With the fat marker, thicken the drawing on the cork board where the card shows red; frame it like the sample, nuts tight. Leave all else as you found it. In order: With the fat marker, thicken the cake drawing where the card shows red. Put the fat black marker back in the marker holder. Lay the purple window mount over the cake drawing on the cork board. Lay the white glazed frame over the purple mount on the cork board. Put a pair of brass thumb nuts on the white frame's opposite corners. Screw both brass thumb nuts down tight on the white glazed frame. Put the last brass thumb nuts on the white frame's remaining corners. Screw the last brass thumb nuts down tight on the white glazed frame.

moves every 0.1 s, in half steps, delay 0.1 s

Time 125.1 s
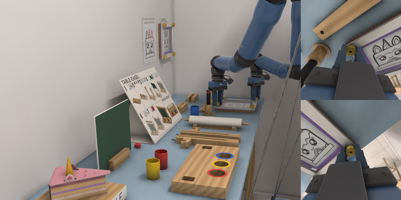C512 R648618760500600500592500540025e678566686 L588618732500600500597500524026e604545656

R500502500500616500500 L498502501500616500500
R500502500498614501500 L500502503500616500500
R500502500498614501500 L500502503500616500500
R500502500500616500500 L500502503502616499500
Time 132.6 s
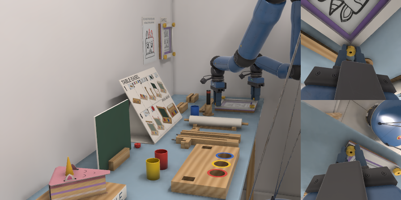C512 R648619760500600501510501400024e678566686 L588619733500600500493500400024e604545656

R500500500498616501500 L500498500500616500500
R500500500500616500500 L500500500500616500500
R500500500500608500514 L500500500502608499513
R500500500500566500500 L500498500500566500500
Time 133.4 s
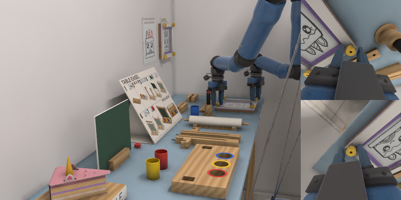C512 R648619760500600500417500444038e678566686 L588618733500600500409500458037e604545656

R500500500500492500500 L502500499500492500500
R500500500500452500500 L502500499500452500500
R500500500500408500500 L500500500500408500500
R502498499500388500500 L500500500500388500500
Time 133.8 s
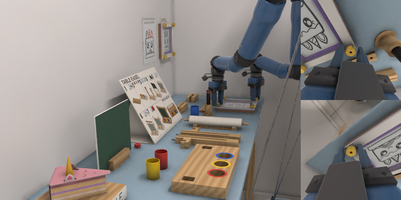C512 R648619760500600500443500418038e678566686 L588619733500600500430500429037e604545656

R502498499500386500500 L500500500500386500500
R500500500500386500500 L499500498500386500500
R500500500500384500500 L499500498500384500500
R500500500500384500500 L500500500500384500500
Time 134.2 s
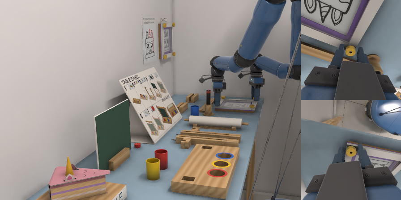C512 R648619760500600500516500401038e678566686 L588619733500600500499500400037e604545656

R500500500500384500500 L500500500500384500500
R500500500500386500500 L500498500500386500500
R500498500500386500500 L502498499500386500500
R500498500500384500500 L502500499500386500500
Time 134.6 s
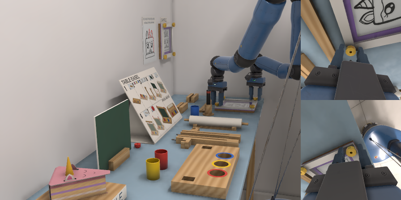C512 R648619760500600500591500459038e678566686 L588619733500600500583500445037e604545656

R500500500500384500500 L500500500500384500500
R500500500500384500500 L500498500500384500500
R500500500500386500500 L500498500500386500500
R500498500500386500500 L500500500500386500500
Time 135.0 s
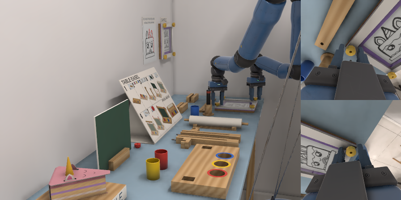C512 R648619760500600500589500545038e678566686 L588619733500600500596500529037e605545656

R500498497500386500500 L500500500500384500500
R499500498500384500500 L500500500500384500500
R500500500500384500500 L500500500500386500500
R500500500500386500500 L500500500500386500500
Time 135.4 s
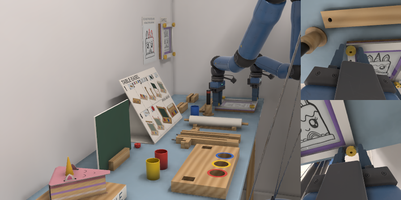C512 R648619760500600500533500594038e678566686 L588619733500600500548500588037e604545656

R500500500502386499500 L500500500502384499500
R500500500502384499500 L500498500502386499500
R502498499500384500500 L500498497500386500500
R502498499500386500500 L500500500500384500500
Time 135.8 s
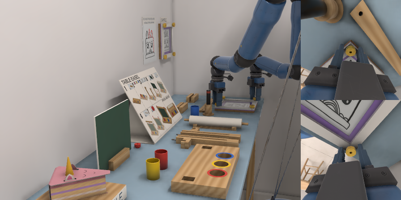C512 R648619760500600500439500579038e678566686 L588619733500600500453500588037e604545656

R500500500500386500500 L500500500500384500500
R500500500500384500500 L500500500500386500500
R500500500500392500462 L500500500500394500463
R500500500500432500500 L500500500500430500500
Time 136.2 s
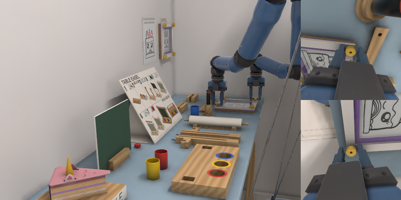C512 R648619760500600500400500505038e678566686 L588619733500600500403500523037e604545656

R500500500500472500500 L500498500500472500500
R500498500 L502500499500492500500
hold
hold
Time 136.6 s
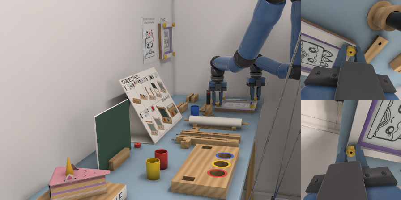C512 R648619760500600500400500493025e678566686 L588619733500600500400500509025e604545656

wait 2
R500498500500548500500 L500500500500550500500
R500498500500598500500 L500500500500600500500
R500498500500614500500 L500500500500614500500
R500498500500616500500 L500500500500614500500
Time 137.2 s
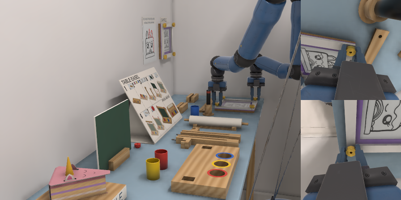C512 R648619760500600500408500539025e678566686 L588619733500600500416500554025e604545656

R500498500500616500500 L500500500500616500500
R500498500500616500500 L500500500500616500500
R500498500500616500500 L500500500500616500500
R500498500500616500500 L500500500500616500500
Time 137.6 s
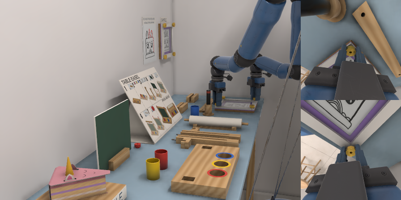C512 R648619760500600500473500596025e678566686 L588619733500600500489500599025e604545656

R500498500500614500500 L500500500500616500500
R500498500500616500500 L500500500500616500500
R500498500500616500500 L500500500500616500500
R500498500500616500500 L500500500500616500500
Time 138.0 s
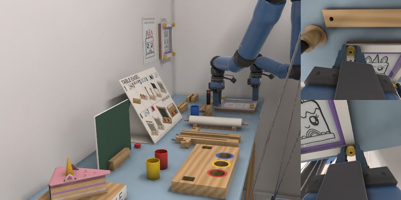C512 R648619760500600500557500582025e678566686 L588619733500600500570500571025e604545656

R500498500500616500500 L500500500500616500500
R500498500500616500500 L500500500500616500500
R500498500500616500500 L500500500500616500500
R500498500500616500500 L500500500500614500500
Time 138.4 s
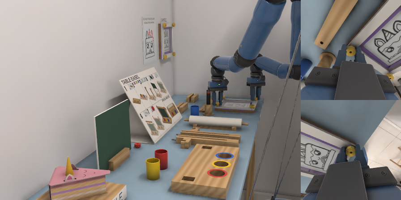C512 R648619760500600500600500508025e678566686 L588619733500600500600500491025e604545656

R500498500500616500500 L500500500500616500500
R500498500500616500500 L500500500500616500500
R500498500500616500500 L500500500500616500500
R500498500500614500500 L500500500500616500500
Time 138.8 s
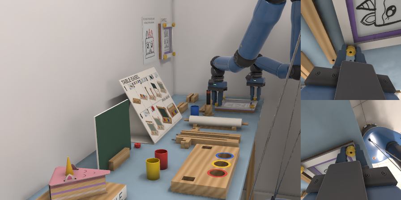C512 R648619760500600500577500436025e678566685 L588619733500600500565500424025e604545656

R500498500500616500500 L500500500500616500500
R500498500500616500500 L500500500500616500500
R500498500500616500500 L500500500500614500500
R500498500500616500500 L500500500500614500500
